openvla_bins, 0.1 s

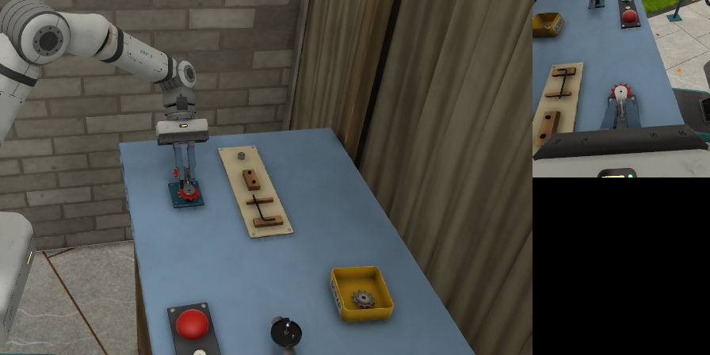R -178 -6 1359, 11 99 -8, -96 9 -28, 14. Camera 910, 11 -78 -61

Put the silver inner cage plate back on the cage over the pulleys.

128 127 127 128 128 128 32
